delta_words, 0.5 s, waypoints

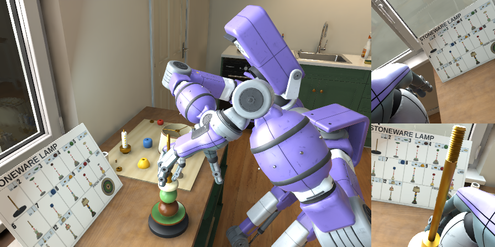R -38 522 695, -19 92 -35, -87 1 48, 19, tips 13 29 124, 24 63 125, 6 63 125, -10 43 56. L 24 360 475, 0 100 0, 100 0 -9, 96, tips 15 12 123, 21 -106 124, 4 -106 125, -13 -107 122. Base. Camera 722, 1 44 90, 100 -3 0

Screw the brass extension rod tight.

R left 1 up 1 tipaway 1 ccw 1 open 1t500499500i500501500m500501500r500500500 L right 0 ccw 1 B499500500
